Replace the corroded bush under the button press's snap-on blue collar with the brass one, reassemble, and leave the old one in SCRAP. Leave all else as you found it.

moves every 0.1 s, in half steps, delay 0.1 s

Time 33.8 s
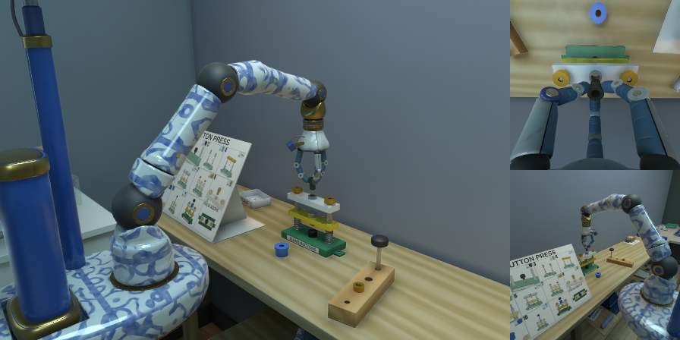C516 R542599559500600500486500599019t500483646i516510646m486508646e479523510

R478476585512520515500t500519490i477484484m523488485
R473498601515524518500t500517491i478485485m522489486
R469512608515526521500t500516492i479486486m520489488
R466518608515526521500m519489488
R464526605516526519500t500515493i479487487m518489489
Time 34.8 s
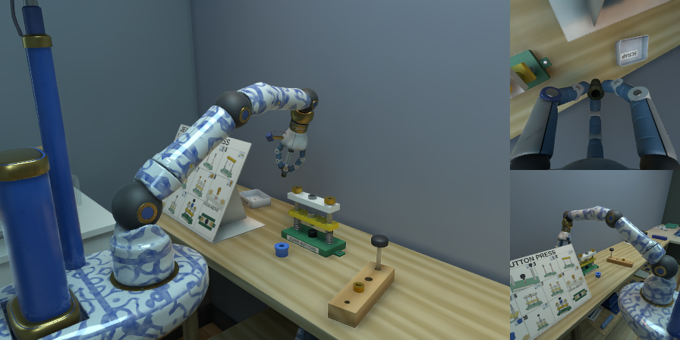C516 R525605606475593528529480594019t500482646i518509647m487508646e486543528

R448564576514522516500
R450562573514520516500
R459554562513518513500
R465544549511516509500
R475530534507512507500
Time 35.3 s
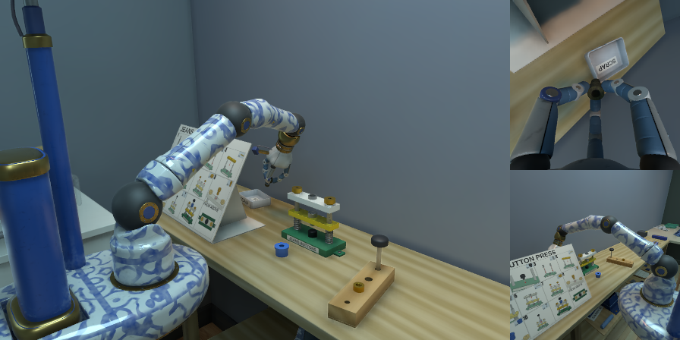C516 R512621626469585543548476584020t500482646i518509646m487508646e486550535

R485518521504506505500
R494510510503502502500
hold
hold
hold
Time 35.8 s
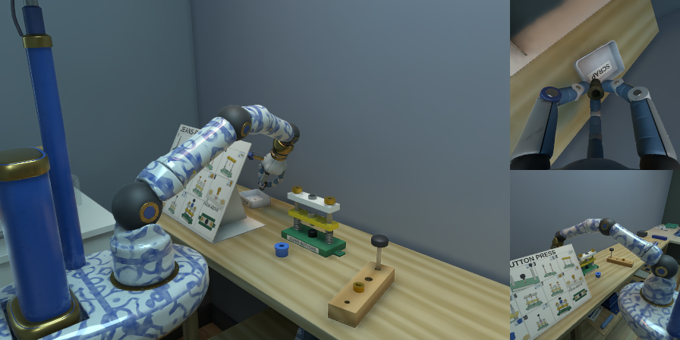C516 R508625632468582548554474580020t500482646i518509646m487508646e486552536

Rt501515493m516490491
hold
hold
Re512506491
Re527512479
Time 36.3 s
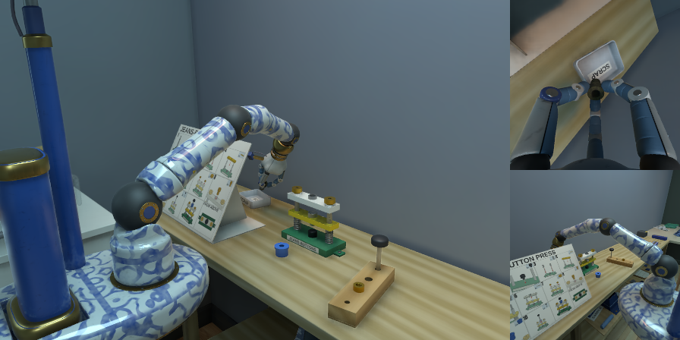C516 R508625632468582547554474580020t500482646i517509646m487508646e487552536

Re535518474
Re535522474
Re534528476
Re533532478
R499498502e531536479
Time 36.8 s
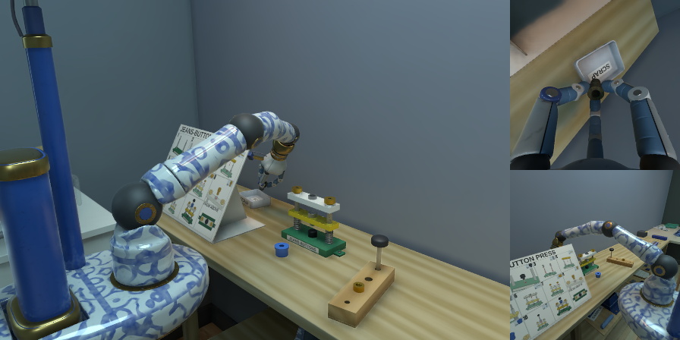C516 R508625631468582547554474580020t500482646i517509646m486508646e494557530

Re529538483
Re527540484
Re524544484
hold
Re508518495
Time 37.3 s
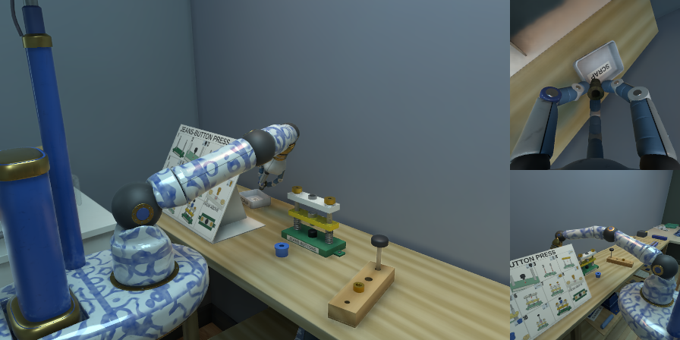C516 R508625632468582547554474580020t500482646i517509646m486508646e501567526

hold
hold
hold
R495508509503496499500
R490518517505490496500
R484528526505486491500
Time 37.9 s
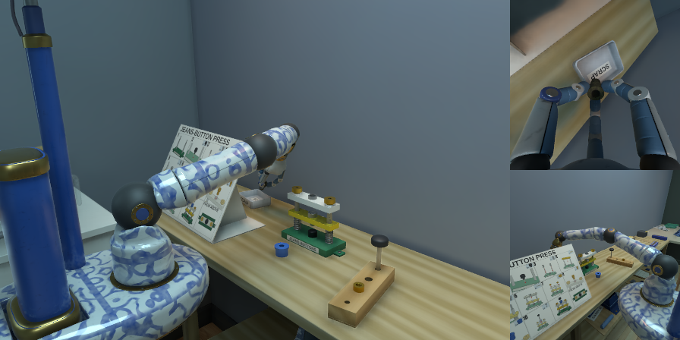C516 R508626632468582548553474581020t500482646i517509646m486508646e502570526

R482532529507484488500t501515493i480488487m516490491
R481532531507482488500
R484530530509482489500
R485524524507486493500t501513494i483489490m513492493
R490516517504492493500t501510495i486491492m510494495
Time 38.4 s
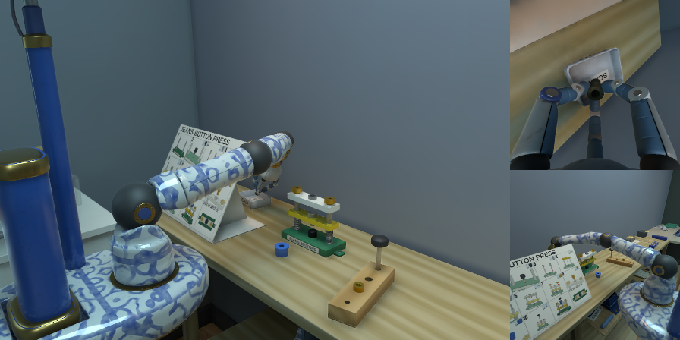C516 R504634640468582548538465586020t500482646i517509646m486508647e498576533

R495508509502496497500t501511495
Rt501511495i485490492
Rt501511495
hold
hold
R497506505
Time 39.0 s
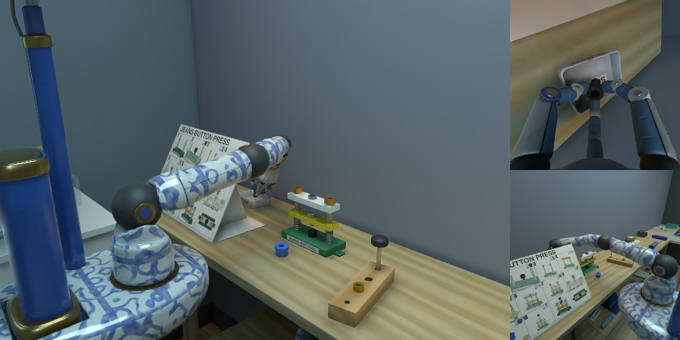C516 R502636642468582548533462586020t500482646i517509646m485508647e497578535

R490512513
R487518518
R484518518
R488516516
R490512513
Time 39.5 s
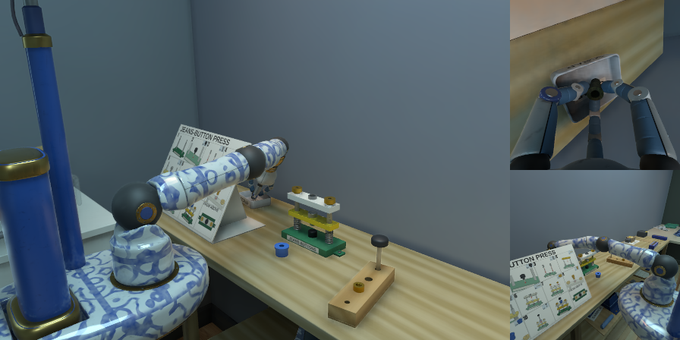C516 R500640645468582548533462586020t500482646i517509646m485508647e494580538

R496508507
hold
hold
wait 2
R500502500
R500504500
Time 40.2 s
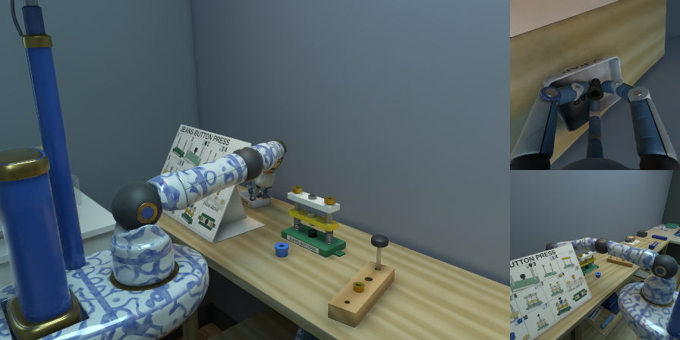C516 R499641647468582548533462586020t500482646i517509646m485508647e493582540

R500506500
R500506500
R500498500t501512494i485489491m512494494
Rt501512494
Rt501512494
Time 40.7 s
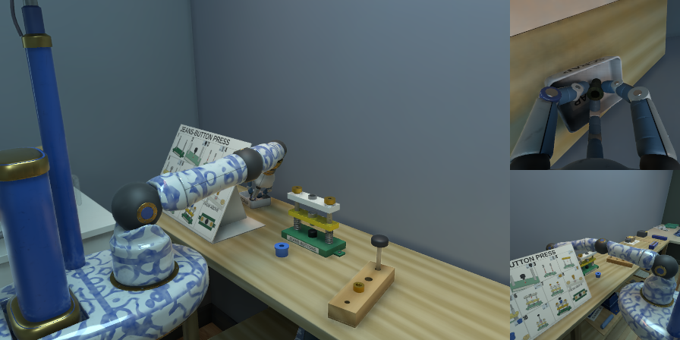C516 R499642647468581548533462586020t500482646i517509646m485508647e493582540

Rt501512495
hold
hold
Rt501508497i490493495m507496497
Rt500501499i498499499m501499499
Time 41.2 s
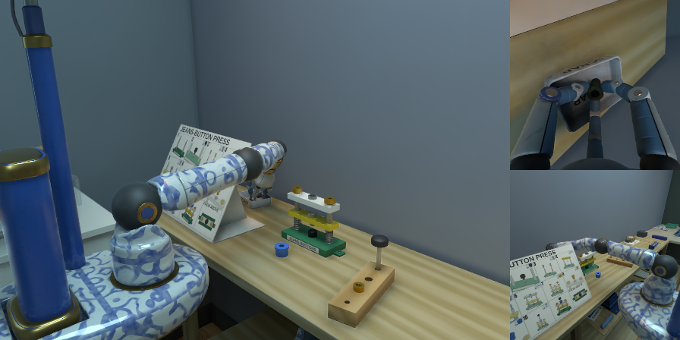C516 R499642647468582548533462586020t500482647i517509646m486508647e493582540

Rt500499500i501500500m499500500
Rt500499500i501501500m499501500
Rt500499500i501501500m499501500
Rt500498500i502501500m498501500
Rt500492500i507504500m492505500
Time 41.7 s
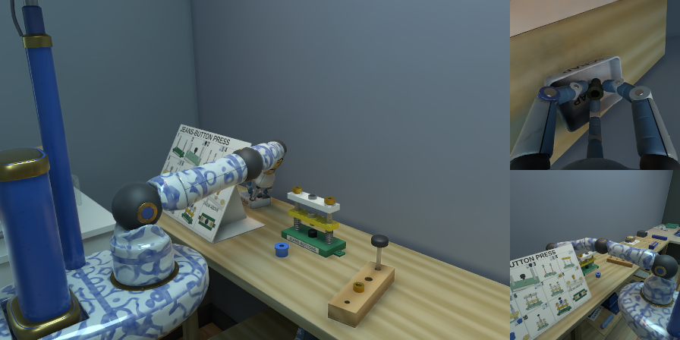C516 R499642647468582548533462586025t500479647i519510646m484509647e493582540

Rt500491499i508505500m490506499
Ri505504500m489506499
Rt500497500i502502500m491505499
Rt500497501
Rt500496501m491506501
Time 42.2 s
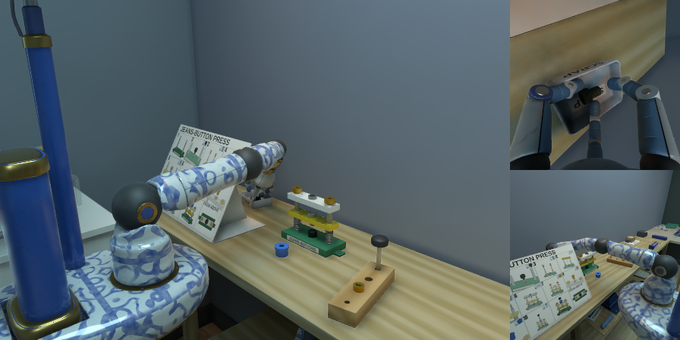C516 R499642647468582548533462586040t500472646i526515646m478513645e493582540

Rt500496501m491506502
R501502498m490505503
R501502498t500496501m490505503
R501500498t500496501
R502500497t500496501m491504502
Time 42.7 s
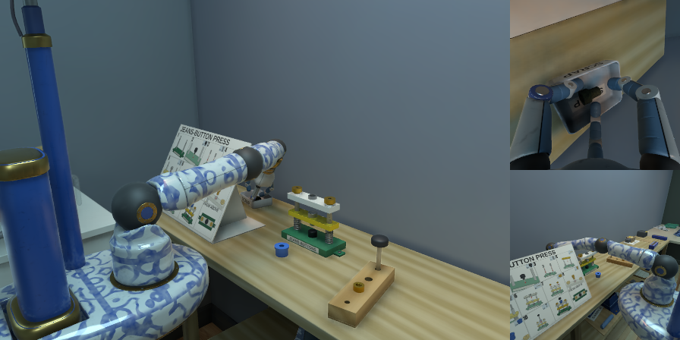C516 R499641647468582548533462586043t500471646i526515646m475516646e493581540

R503498495t500496501
R504494493m493501501
R507488493m495499501
R510480487t500499500m496500500
R512472481t500507498i494496498m508495498
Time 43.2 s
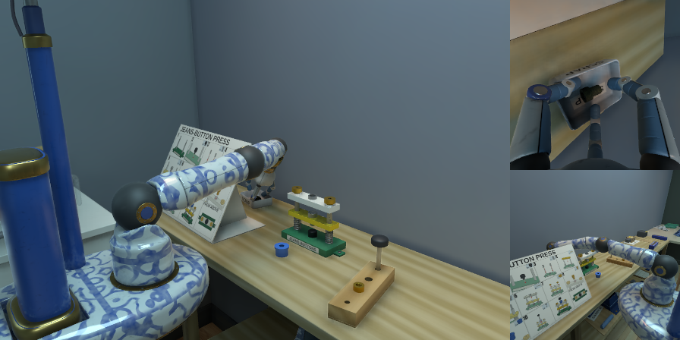C516 R500640646468582548533462586050t500467647i526515646m468518648e494580539

R517464473t500514496i487492495m518491494
R525456459t500501500i501501501m502500500
R532452452m499501501
R530456451
R525466459
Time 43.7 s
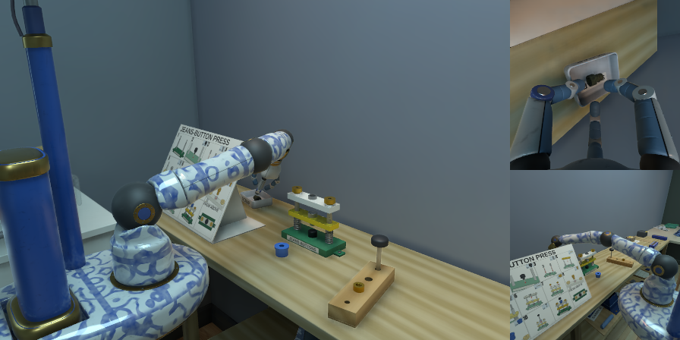C516 R506629636469582549533462586041t500471647i524514646m474515646e501571527

R518476471
R510486483
R504494493
hold
hold
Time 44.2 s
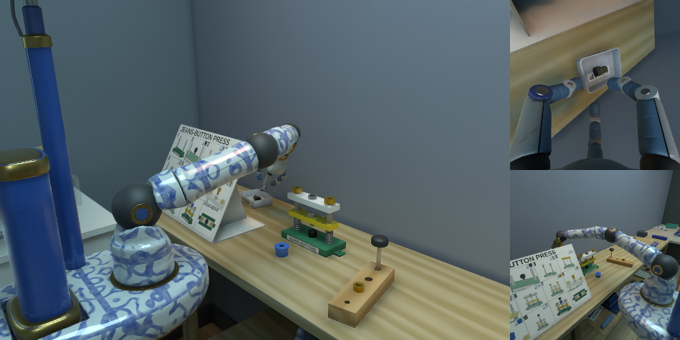C516 R509625630468582548533462586044t500470647i526515647m474515646e503568524

hold
R507490488498500499500
R517480473497498498500
R532464452496496495500e513480468
R543452435494494494500e514474459
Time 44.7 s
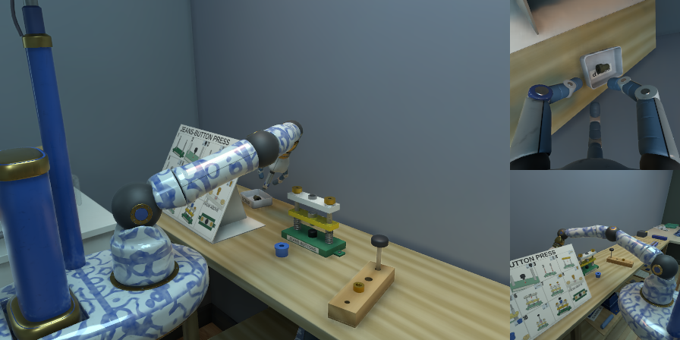C516 R513621625469583546531463587044t500470647i526515647m474515646e504565520

R550446423491492492500e509466459
R550442418487490490500e503462462
R551442417487488487500
R551444414487488487500
R547452409485486486500
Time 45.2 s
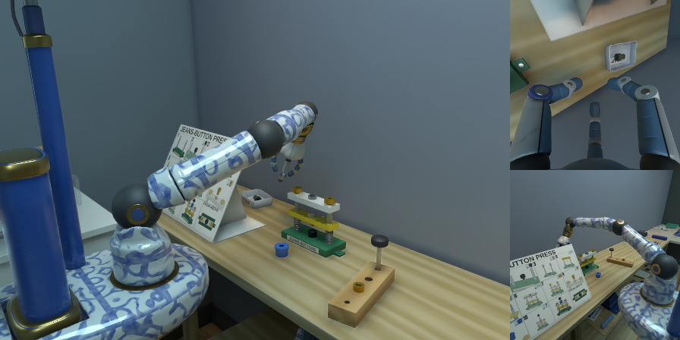C516 R524608606474589537522468592044t500470647i526515647m474515646e505558511

R544460402483486485500
R538472397482484484500
R531482392482484484500e496466441
R525490391482484484500e496468434
R522496389482484484500e491466431
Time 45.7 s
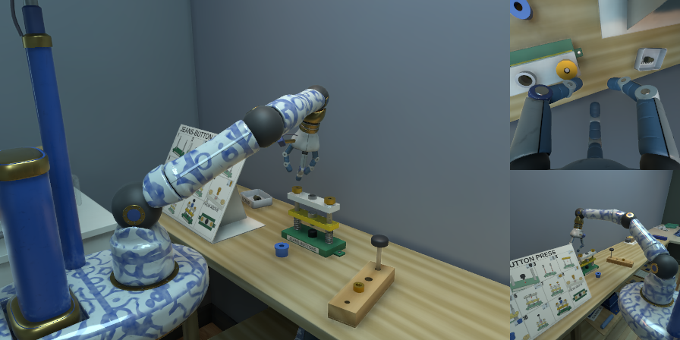C516 R535600579483596521506479598044t500470647i526515647m474515646e504547498

R522500389482484484500e485466432
R523504387482486484500e483468433
R523506387483486485500e481472432
R522510389487488487500e479476431
R523516390487490490500e479482431
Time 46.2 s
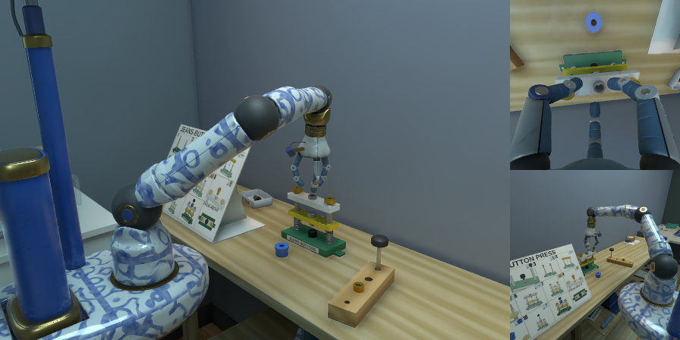C516 R541601550495600506491494599044t500470647i526515647m474515646e501539479

R523520390489492491500e480488434
R524524393e481496432
R524528393e484502431
R524530393e484508431
R524530393e483512436
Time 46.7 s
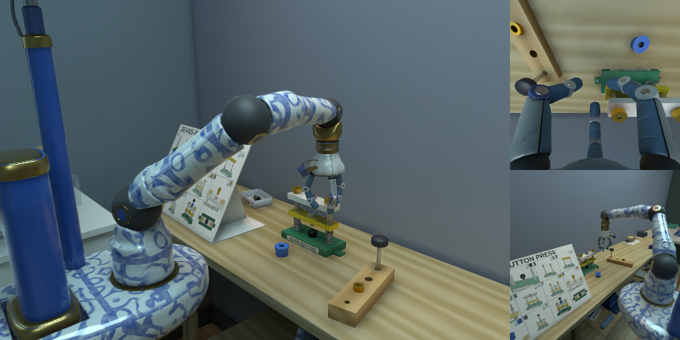C516 R547608521500600501486499599044t500470647i526515647m474515646e495537461

R525530391e483514440
R527530392e484516443
R526530394e484518446
R526532394498500499500e484520450
R522538399e486524454
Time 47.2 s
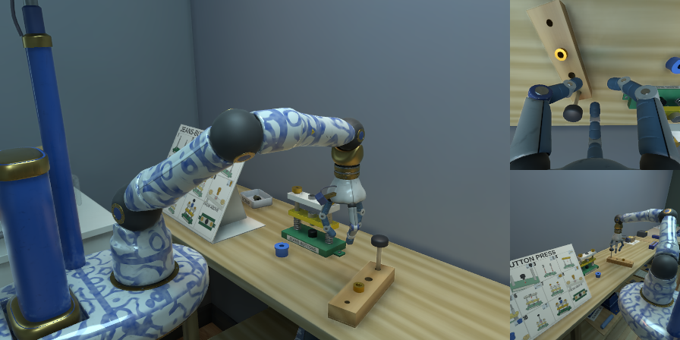C516 R554617490500600501486499599044t500470647i526515647m474515646e490542442

R520546411e492528460
R514554438
R509558463
R502548485
R500532496
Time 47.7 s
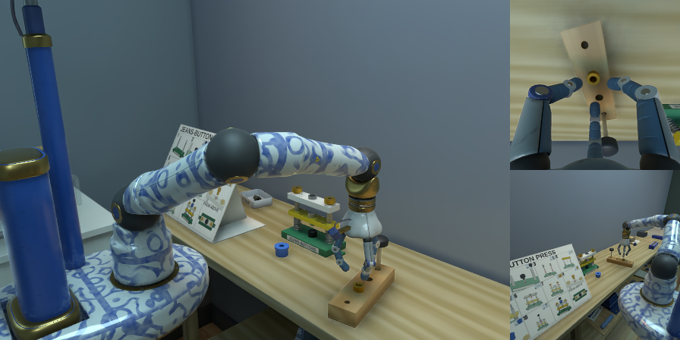C516 R557629475500600500486500599044t500470647i526515647m474515646e489548435

R499516502
hold
hold
hold
hold
R499512497t500506500i495497500m504498500
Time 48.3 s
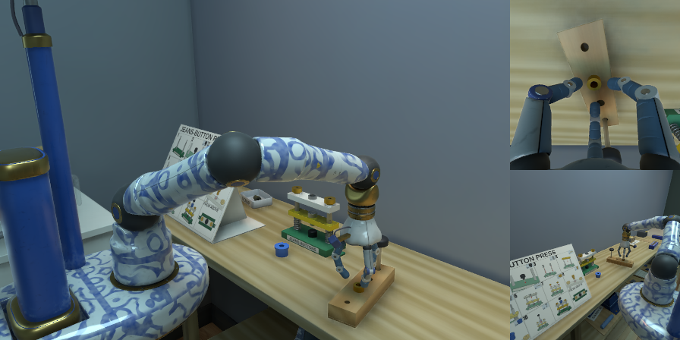C516 R557632475500600500486500599044t500470647i526515647m474515646e490549435

R500524496
R500528496t500506500i495497500m504498500
R499522497t500506500i495497500m504498500
R497512501t500505500i495497500m504497500
R499504502t500506500i495497500m504497500
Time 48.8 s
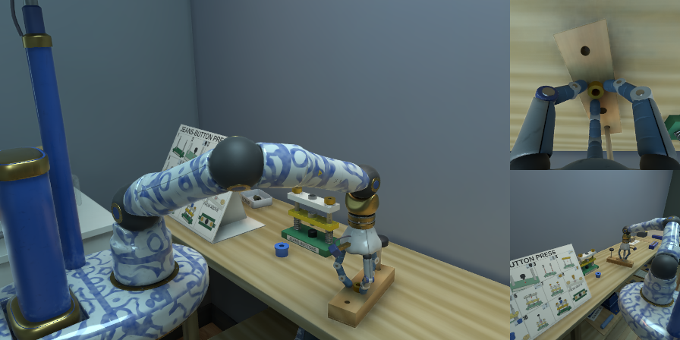C516 R557637475500600500486500599029t500479647i519512647m479512647e491551434

Rt500506500i495497500m504497500
Rt500506500i495497500m504498500
Rt500500499i499499499m502499500
Rt500507496i491494495m507496496
Rt500513493i484490490m514492492
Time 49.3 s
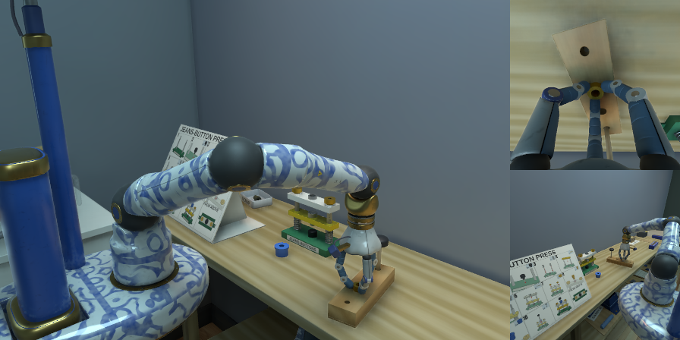C516 R557637475500600500486500599022t500482647i516510648m482510647e491551434

Rt500517492i479488488m519489489
R500500500t500512495i485491492m512493494
Rt500511495
R500498500
R500488500e499502497
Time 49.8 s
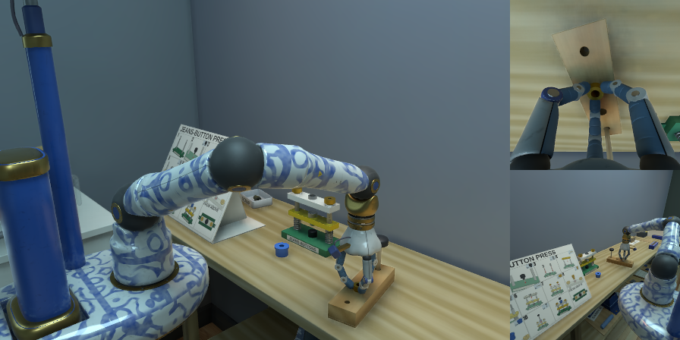C516 R557638475500600500486500599020t500483647i515509647m484510646e491551434

R500474500
R500458500
R502440501
R498418511
R495404523t500513494i484490491m514491492e487462518
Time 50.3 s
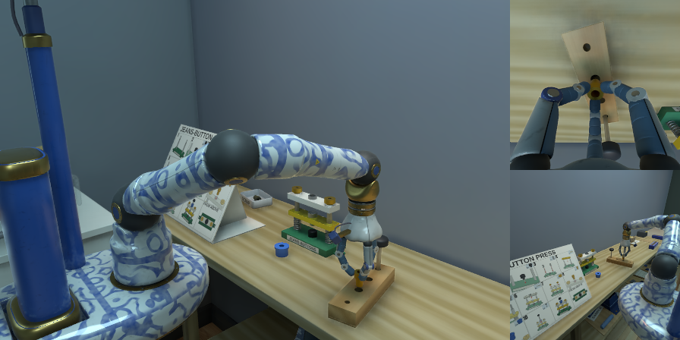C516 R557627475501600500486500599020t500483646i515509647m483510646e489548435

R492404544t500514493i482489490m516490491e493464526
R489414564t500516492i480488488m518489489e500466538
R486428583e507468546
R483442596m518489490e512474552
R481456603e516480554
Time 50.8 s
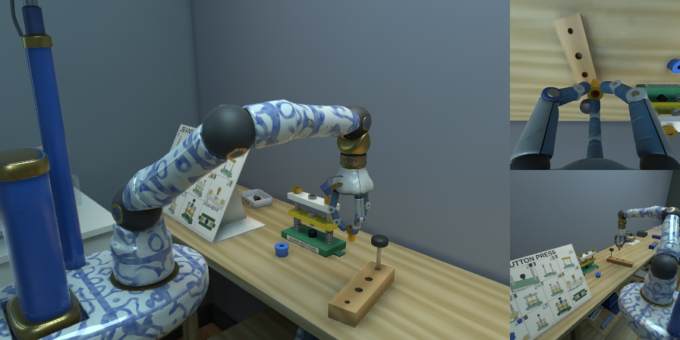C516 R554605490501600500486500599019t500484646i515509647m484509646e488538443

R479466607
R479474607
R481478608
R479484610t500513494i483490491m515491492e526500565
R478486611t500511495i486492493m512493494
